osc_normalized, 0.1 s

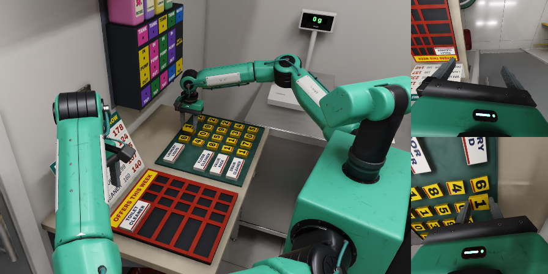R 733 -327 963, 0 -1 -100, 97 24 0, 43. L 520 359 1210, 0 0 -100, 0 100 0, 110. Camera 65 701 1730, 41 -72 -56, -85 -52 5

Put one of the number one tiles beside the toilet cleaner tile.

[-0.039, 0.136, 0.006, 0.000, 0.000, 0.000, 0.40, 0.000, 0.000, 0.000, 0.000, 0.000, 0.000, -1.00]
